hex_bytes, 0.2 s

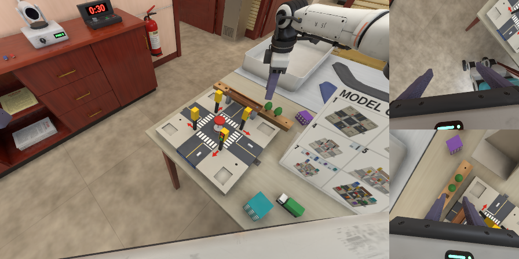R 293 414 500, 12 99 -4, -32 0 -95, 50. L -366 183 152, 0 100 0, 99 0 13, 128. Base. Camera 1347, 0 80 60, 100 0 0

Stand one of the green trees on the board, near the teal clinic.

8C97A990780C8AF77A9C9800800800800800800000800800800
